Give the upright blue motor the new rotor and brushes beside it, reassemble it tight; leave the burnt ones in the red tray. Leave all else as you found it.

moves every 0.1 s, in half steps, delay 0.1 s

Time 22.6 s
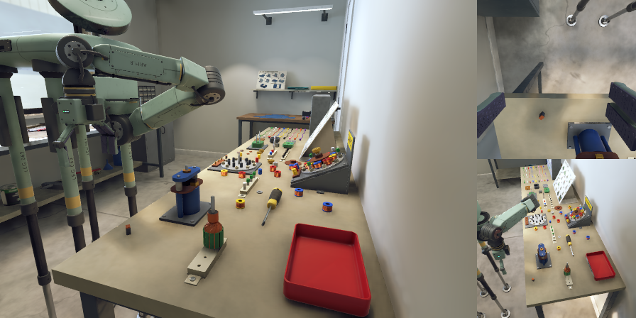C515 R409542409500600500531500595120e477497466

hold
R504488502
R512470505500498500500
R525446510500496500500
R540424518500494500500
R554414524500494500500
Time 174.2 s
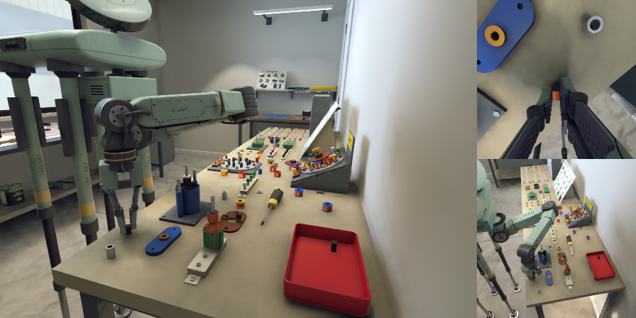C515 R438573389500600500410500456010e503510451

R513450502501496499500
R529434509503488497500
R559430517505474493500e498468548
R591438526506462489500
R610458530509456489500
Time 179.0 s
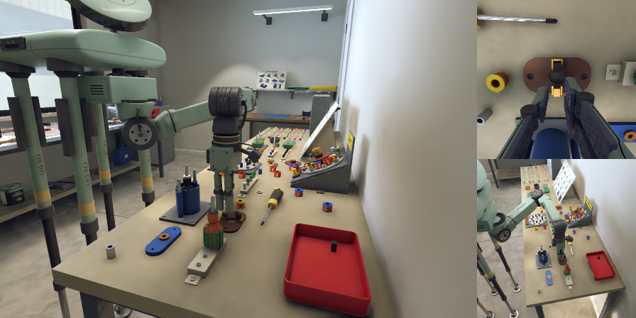C515 R496566404501600500468500405021e502510494

R533494489
R517498495
R504500499
hold
hold
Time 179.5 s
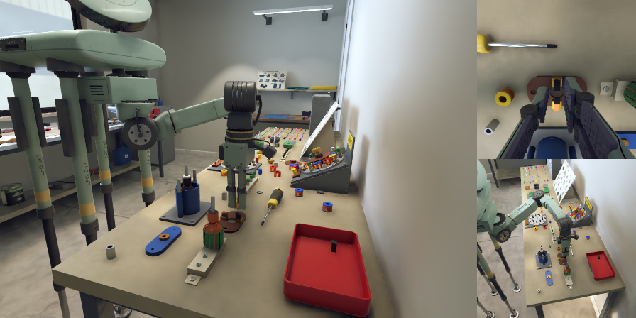C515 R502564402500600500468500405021e503511492

R499514501
R497528500
R499534499
R500534497
R500522500
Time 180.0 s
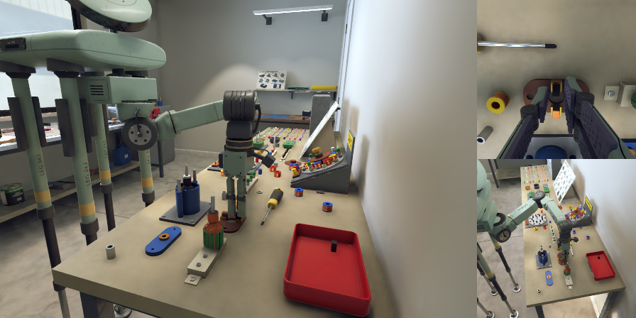C515 R502570402500600500468500405021e504513492

R500510500500500500487
hold
hold
hold
hold
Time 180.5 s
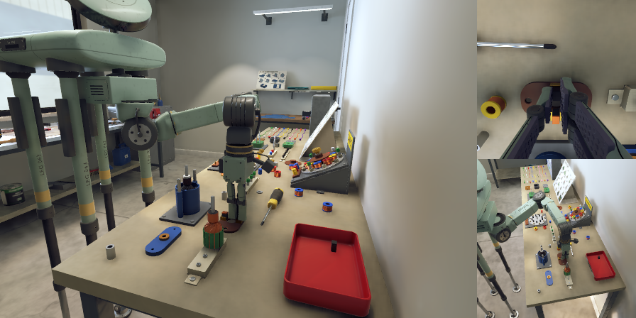C515 R502572402500600500468500405010e504514492

hold
R500498500
R500484500
R501466499500502500500
R516456491500514500500
R534454480500528500500
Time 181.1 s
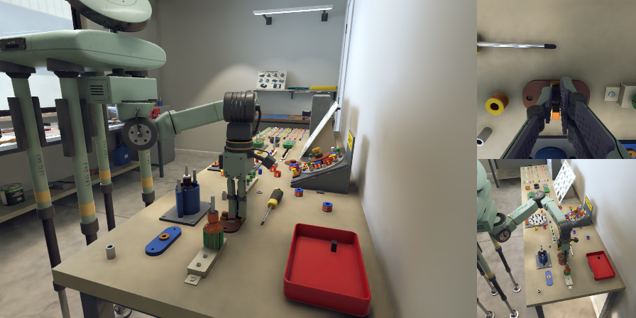C515 R502569402500600500468500405010e504512492

R556460463500548500500
R570468453500562500500
R580476449500568500500
R580484449500570500500
R580492449499568499500
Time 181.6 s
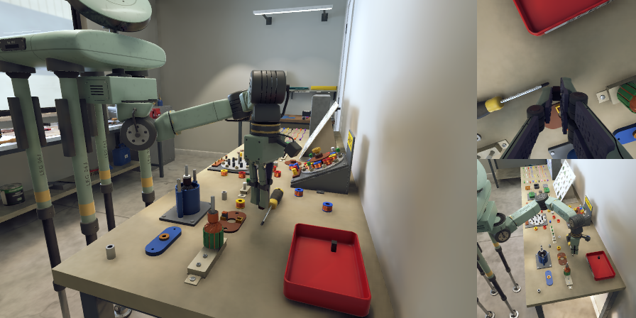C515 R518559391500600500429500430010e506512480

R582498448499570499500
R576506450500566497500
R570514455500560497500
R551522467500546497500
R531526480497526497500
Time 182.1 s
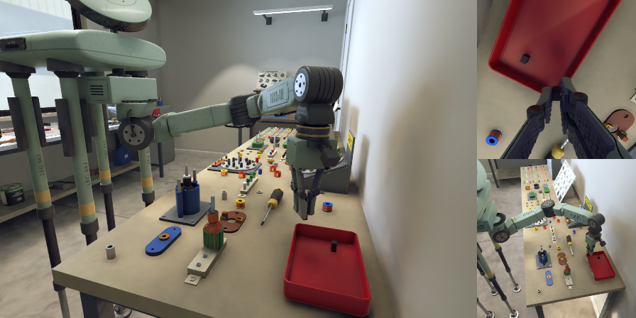C515 R539559378499600501401499485010e506515460

R515518492497512497500
hold
hold
hold
R500518497
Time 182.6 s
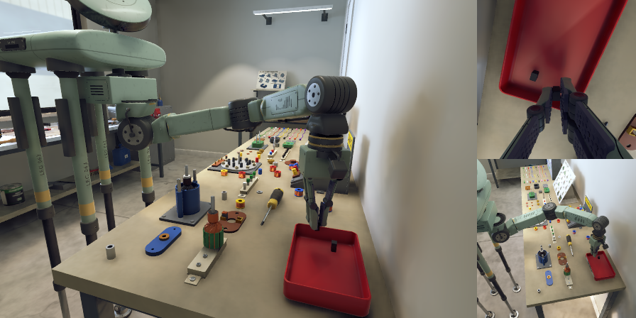C515 R543562375500600500400500498010e506517457

R497536494
R497546497
R499544499
R500530500
R500512500500500500511
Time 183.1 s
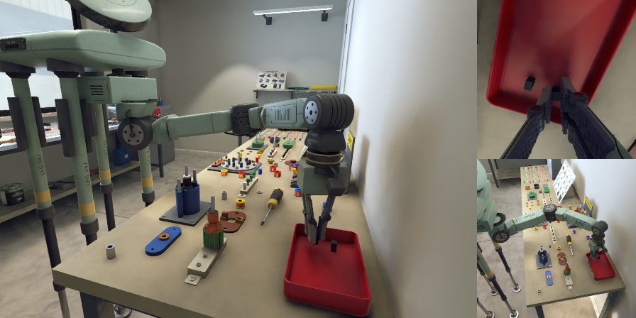C515 R542571375500600500400500498010e507522457

R500502500
hold
hold
R500498500
R500484500
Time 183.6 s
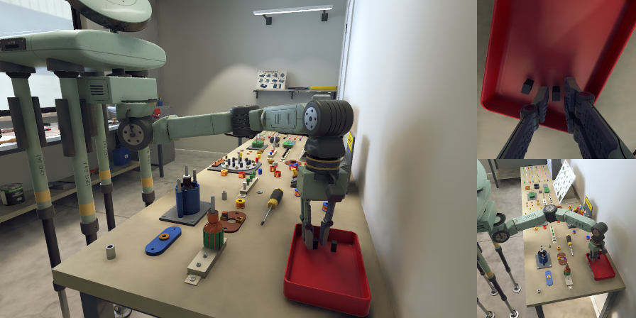C515 R542573375500600500400500498021e507523457

R496468501500500500509
R477452513
R453440526
R432438538
R416440547e494458565
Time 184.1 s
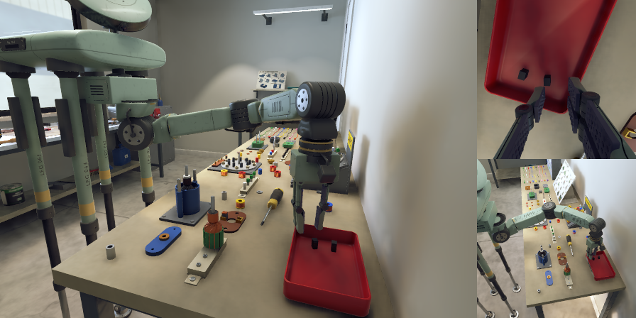C515 R537563377500600499400500498030e507517462

R407444552e488450567
R401448554e484452566
R398452554
R400456553
R398460554
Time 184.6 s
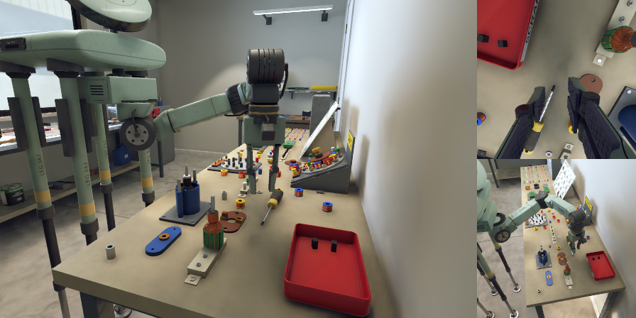C515 R512548391501600499400501498030e504506480

R397464556
R395466557
R398472557
R398482557e484488536
R404492552e495506524
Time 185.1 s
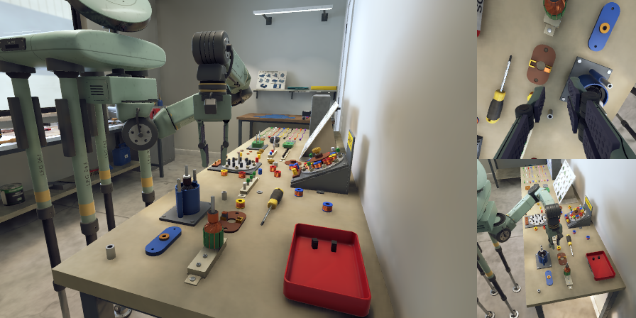C515 R484538407501600499400501498030e498498494

R429508537e501514516
R461522522
R480516510
hold
R500500500
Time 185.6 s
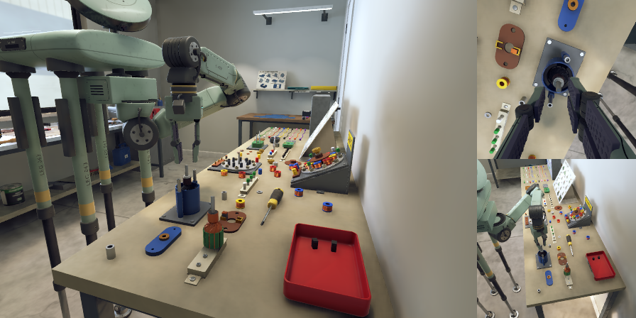C515 R468540416501600499400501498030e497500499

hold
R500504500
R500518500
R500534500
R500544500
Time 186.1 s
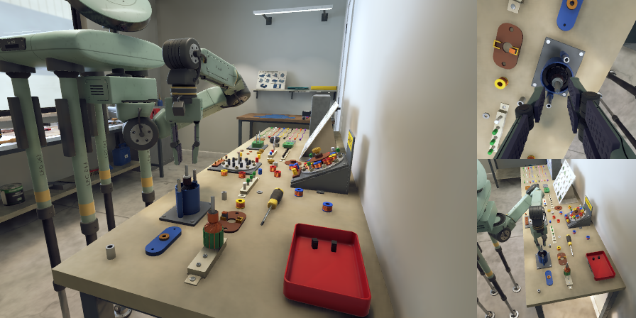C515 R468542416500600500400500498030e498501499

R500546500
R500530500
R500510500500500500482
R500502500
hold
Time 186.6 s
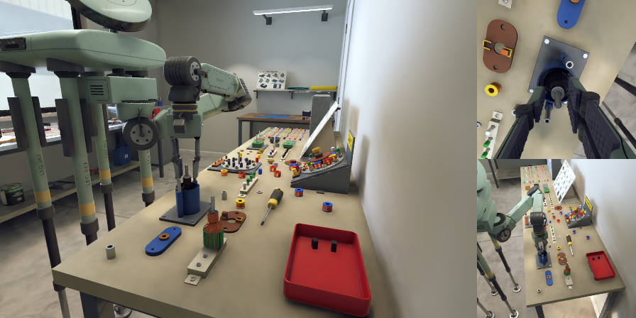C515 R468551416500600500400500498029e499505500

hold
hold
hold
R500498500
R500482500
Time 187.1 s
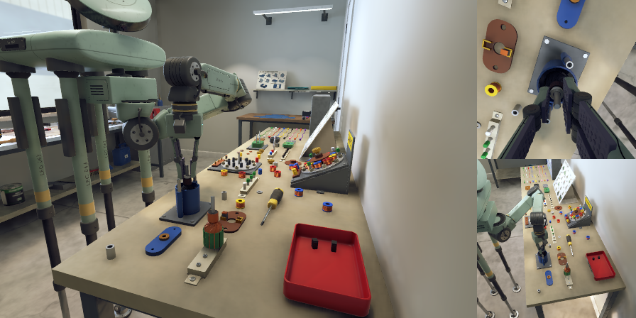C515 R468551416500600500400500498017e499505500

R500464500
R500452500
R502446496
R511446476500508500500
R524452452500518500500
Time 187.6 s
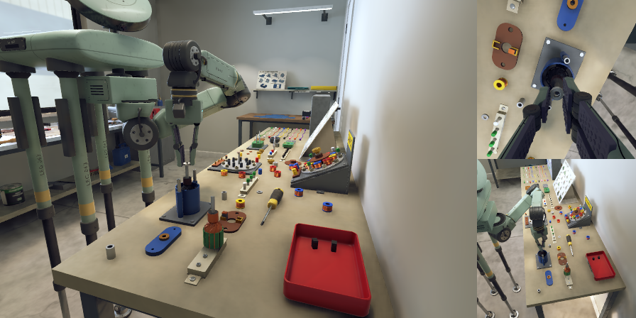C515 R468541415500600500400500498017e497500499

R539462421501526499500
R547476403501532499500
R551488395499536499500
R554500392499538499500
R552512394499536499500
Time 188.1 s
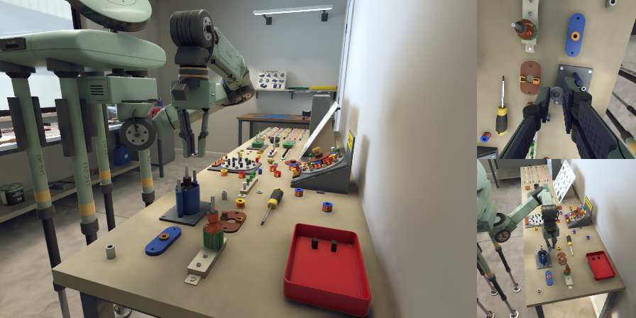C515 R478531394499600501403499523017e501498477

R549522402499534499500
R535530431496524498500
R520532460496514498500
R509522483
R502508496499502499500
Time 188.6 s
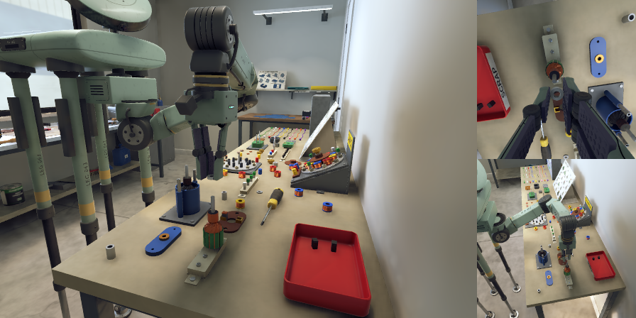C515 R489537372499600500412499547017e502503458

hold
hold
R500518500
R500534500
R500532500
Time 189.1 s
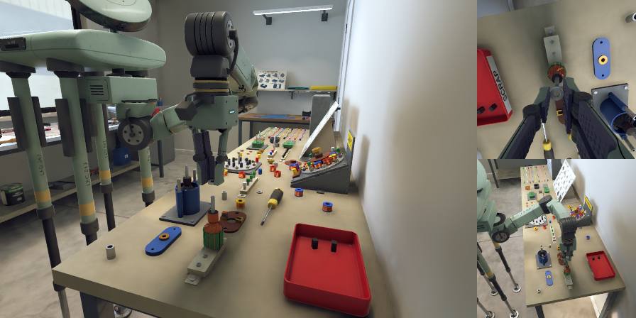C515 R489540372500600500412500548017e503504458

R500520500
R500510500
R500508500
R500506500
R500506500
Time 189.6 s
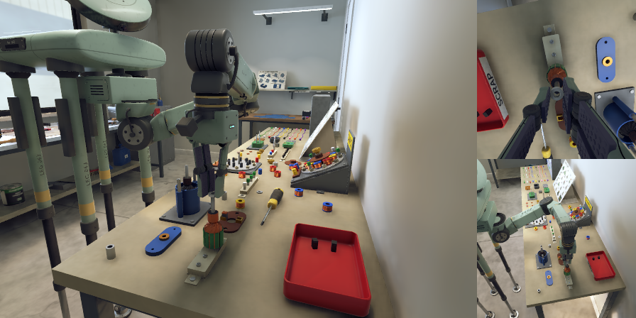C515 R489545372500600500412500548017e504506458

hold
hold
hold
R500512500
R500526500
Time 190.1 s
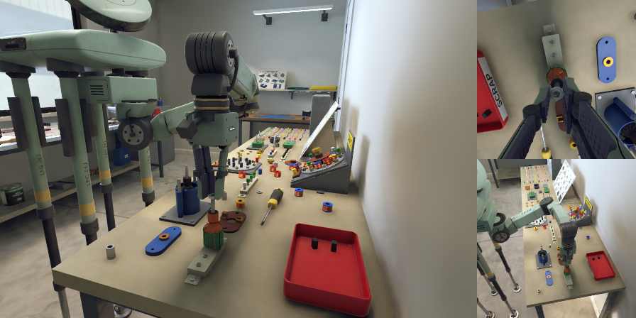C515 R489546372500600500412500548017e504507458

R500534500
R500532500
R500520500
R501510501500500500513
hold
